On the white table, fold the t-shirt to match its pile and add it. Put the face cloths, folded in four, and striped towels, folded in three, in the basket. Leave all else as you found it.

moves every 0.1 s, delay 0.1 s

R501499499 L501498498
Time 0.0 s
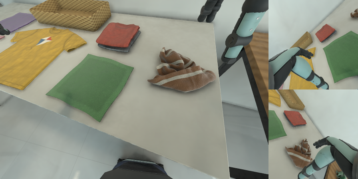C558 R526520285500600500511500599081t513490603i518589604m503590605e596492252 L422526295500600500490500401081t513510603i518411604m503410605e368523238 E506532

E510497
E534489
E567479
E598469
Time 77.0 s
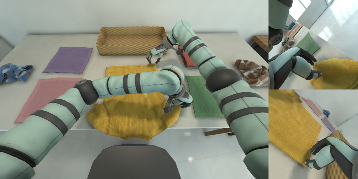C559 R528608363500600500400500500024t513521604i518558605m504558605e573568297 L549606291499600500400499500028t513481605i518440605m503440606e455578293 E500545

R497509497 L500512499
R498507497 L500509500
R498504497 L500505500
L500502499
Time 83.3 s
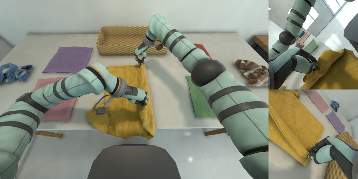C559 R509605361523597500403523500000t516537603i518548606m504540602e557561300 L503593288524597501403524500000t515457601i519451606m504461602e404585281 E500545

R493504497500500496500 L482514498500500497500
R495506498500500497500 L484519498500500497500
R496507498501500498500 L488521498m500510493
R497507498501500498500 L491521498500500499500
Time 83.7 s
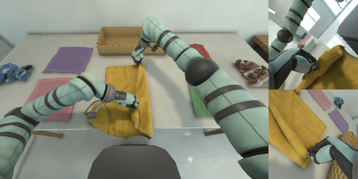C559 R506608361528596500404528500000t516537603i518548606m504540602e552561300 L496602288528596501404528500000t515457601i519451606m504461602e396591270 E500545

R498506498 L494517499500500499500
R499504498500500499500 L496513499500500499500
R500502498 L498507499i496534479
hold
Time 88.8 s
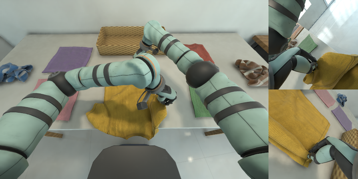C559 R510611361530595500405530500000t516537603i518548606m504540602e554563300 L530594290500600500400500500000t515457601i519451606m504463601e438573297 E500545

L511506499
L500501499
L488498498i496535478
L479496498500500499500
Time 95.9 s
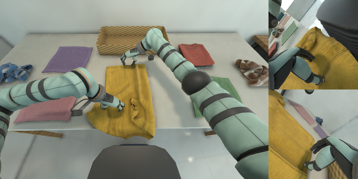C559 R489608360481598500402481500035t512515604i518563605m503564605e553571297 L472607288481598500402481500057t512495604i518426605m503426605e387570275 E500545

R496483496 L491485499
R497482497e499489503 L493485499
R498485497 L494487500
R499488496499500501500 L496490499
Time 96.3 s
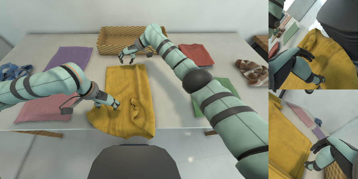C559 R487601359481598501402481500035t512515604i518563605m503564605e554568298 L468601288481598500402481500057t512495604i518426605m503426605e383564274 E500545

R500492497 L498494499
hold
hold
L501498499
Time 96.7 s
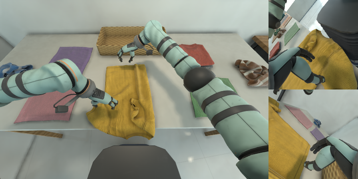C559 R486599359480598500402480500035t512515604i518563605m503564605e554568299 L467599288481598500402481500057t512495604i518426605m503426605e383563274 E500545

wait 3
R502498499
hold
R502498498
hold
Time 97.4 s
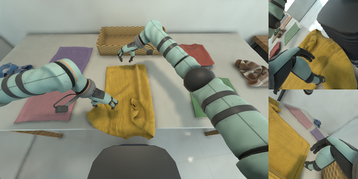C559 R486599359480598500402480500035t512515604i518563605m503564605e554568299 L467599288481598500402481500057t512495604i518426605m503426605e383563274 E500545

hold
R503496494 L496495504500500499500t500499500i500501500m500501500
R506494489 L490491509t500497500i500503500m500503500
R508491482 L485488514500500498500t500494500m500502500
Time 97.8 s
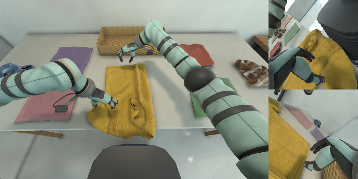C559 R487599358480598500402480500035t512515604i518563605m503564605e556568298 L466599289481598500402481500057t512495604i518426605m503426605e382563273 E500545

R510489476 L481485519500500497500t501483499i500510500m500505500
R512489472500500500500 L478484524500500496500t500496500i500504500
R514490469 L478484527501500496500t501491499i500507499m500505499
R513492467500500500500 L479486528501500496500t502478494i500516497m500511498
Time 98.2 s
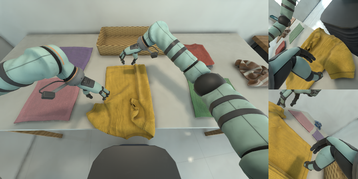C559 R492595347480598501402480500035t512515604i518563605m503564605e571574295 L456592300487599499401487500040t513485604i517433605m503431605e376557267 E500545

R512493466 L481488529500500496500t500499500i500504500m500504500
R511494466 L485491529500500495500t499505501m500504501e503507503
R511495467 L488492529501500495500t499499501i500502501m500501501
R510497467 L491495529501500496500t502480495i500514497m500506499
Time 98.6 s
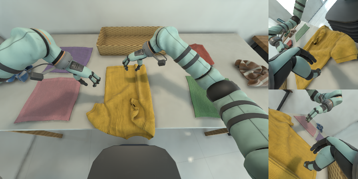C559 R496593334480598501402480500035t512515604i518563605m503564605e580577291 L449588312494600499400494500027t513478603i518440605m503437605e376558267 E500545

R508498466 L495496529501500497500t500500501i500502500m500504500
R507499466 L498498528501499498500t500498500i500502500m500503500
R507500467499500501500 L501501528501499499500t499511503i500494502
R507502466 L504504529i500496501
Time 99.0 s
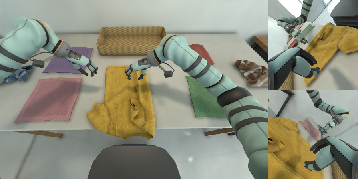C559 R499592320480598501402480500035t512515604i518563605m503564605e589580286 L447587325500600500400500500016t513472603i518446604m503442605e380560272 E500545

R506505466500499502500 L506507529
R505508466 L508511529
R505510466499500501500 L510514529
R505512466499500501500 L513517529
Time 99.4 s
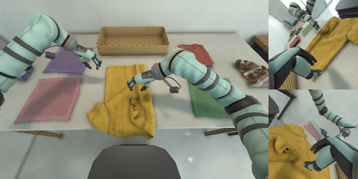C559 R502596303478598501402478500035t512515604i518563605m503564605e597585278 L449592340501600500400501500024t513478605i518442605m503442605e391564282 E500545

R504513466e509517479 L516519529
R503513469500500501500e506518480 L516519526
R502512473 L515518522
R501509479499499501500 L513514517
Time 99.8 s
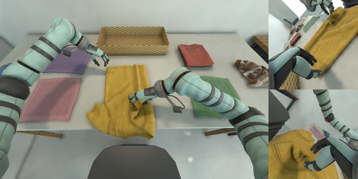C559 R503601291476597501403476501035t512515604i518563605m503564605e600590271 L454600351500600500400500500024t513479605i518442605m503442605e401566289 E500545

R501506485 L510509511
R500503492 L506504505
R500500497500500500500
L500498499500500500500
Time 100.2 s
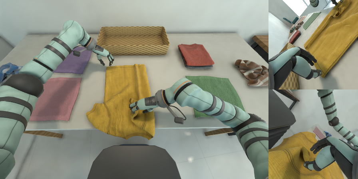C559 R503604284475597500403475500035t512515604i518563605m503564605e602593266 L458605357500600500400500500024t513479605i518442605m503442605e408568292 E500545

hold
hold
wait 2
R499499500
L499498498
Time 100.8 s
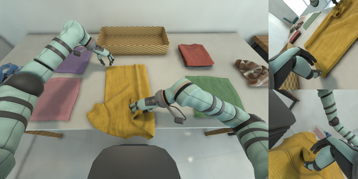C559 R504604284475597500403475500035t512515604i518563605m503564605e602593266 L458604357500600500400500500024t513479605i518442605m503442605e409567292 E500545

hold
R500499499
hold
hold
R499503499
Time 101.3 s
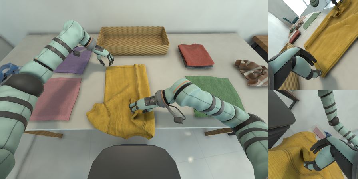C559 R503605284476597500403476500035t512515604i518563605m503564605e601593266 L458604357500600500400500500024t513479605i518442605m503442605e408567292 E500545

R499507499
R499510499
R498512498
R495508498
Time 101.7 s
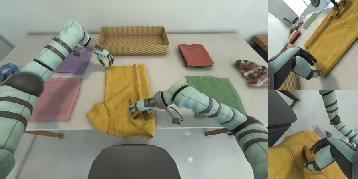C559 R503609284475597500403475500035t512515604i518563605m503564605e601596264 L458604357500600500400500500024t513479605i518442605m503442605e408567292 E500545

R491503499
R485500499
R480498498
R477498498e477508509
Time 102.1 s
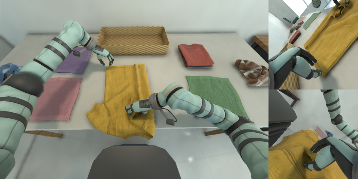C559 R496610284476597500403476500035t512515604i518563605m503564605e595598267 L458604357500600500400500500024t513479605i518442605m503442605e408567292 E500545

R477499499e477509508
R479498498
R480498498
R480498498
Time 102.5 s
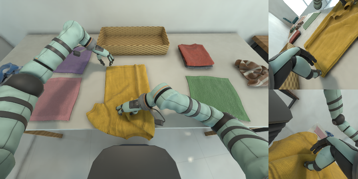C559 R487611284476597500403476500035t512515604i518563605m503564605e585601271 L458604357500600500400500500024t513479605i518442605m503442605e409567292 E500545

R480498498
R480498498
R501499501
hold
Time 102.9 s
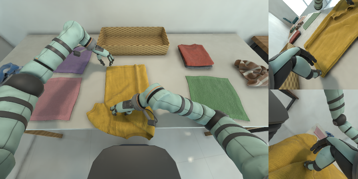C559 R483611284476597500403476500035t512515604i518563605m503564605e582602273 L458605357500600500400500500024t513479605i518442605m503442605e409568293 E500545

R501499500
hold
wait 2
Re502496504
Re504492506
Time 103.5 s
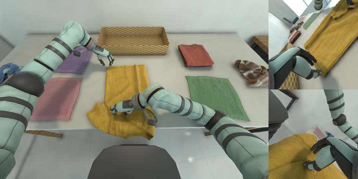C559 R483611284476597500403476500035t512515604i518563605m503564605e582601273 L458605357500600500400500500024t513479605i518442605m503442605e409568293 E500545

Re505491507 L501497499
hold
hold
hold
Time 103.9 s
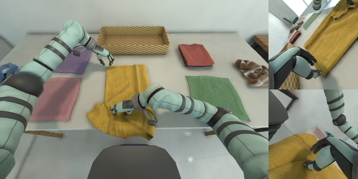C559 R483610284476597500403476500035t512515604i518563605m503564605e583599274 L458604357500600500400500500024t513479605i518442605m503442605e408567292 E500545

hold
hold
R500498499e507485511
Re514464525
Re514452530
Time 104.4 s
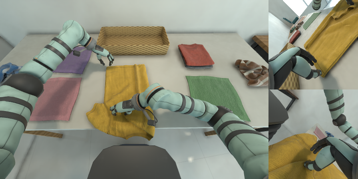C559 R483610284476597500403476500035t512515604i518563605m503564605e586591280 L458604357500600500400500500024t513479605i518442605m503442605e408567292 E500545

Re510448529
Re505447526
Re500449523
Re495450520
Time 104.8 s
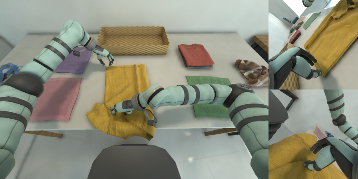C559 R483610284476597500403476500035t512515604i518563605m503564605e589574289 L458604357500600500400500500024t513479605i518442605m503442605e408567292 E500545

Re491452516
Re490459512
hold
Re497492502
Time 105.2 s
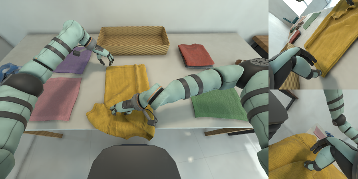C559 R483610284475597500403475500035t512515604i518563605m503564605e586555296 L458604357500600500400500500024t513479605i518442605m503442605e408567292 E500545

hold
hold
Rt500501500m500499500
R496499498500500499500t500502500i500498500m500498500
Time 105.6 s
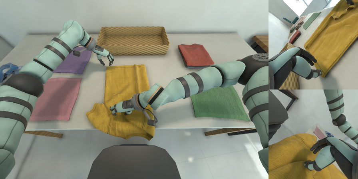C559 R483610284476597500403476500035t512515604i518563605m503564605e585553296 L458604357500600500400500500024t513479605i518442605m503442605e408567292 E500545

R491498498500500498500t501513498i500493499m500496499
R486497498501500497500t500502500i500499500m500498500
R482496498501500495500t500506500i500496500m500497500
R478495498500500494500t502520493i499486496m501492498
